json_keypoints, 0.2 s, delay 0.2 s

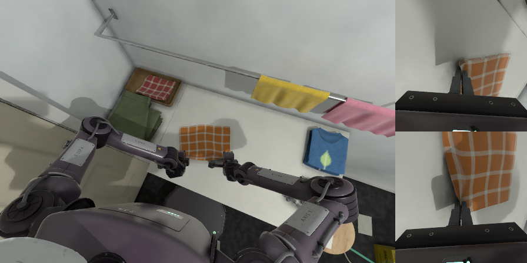R 396 -151 23, 41 18 -90, 88 16 44, 3. L 354 73 25, 43 8 -90, 88 17 44, 3. Base. Camera 215 -129 988, 29 16 -94, 23 -97 -9
{"right": {"points": [347.3, -172.7, 130.3, 386.4, -153.3, 18.0, 406.3, -149.6, 27.8]}, "left": {"points": [302.7, 63.0, 132.4, 364.3, 74.9, 29.5, 344.3, 71.1, 19.6]}, "base": [0.0, 0.0, 0.000]}

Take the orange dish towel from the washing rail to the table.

{"right": {"points": [348.5, -171.6, 131.0, 388.6, -152.0, 19.1, 406.3, -148.7, 27.8]}, "left": {"points": [303.8, 63.9, 132.2, 365.8, 75.8, 29.4, 344.6, 71.7, 19.0]}, "base": [0.0, 0.2, 0.000]}
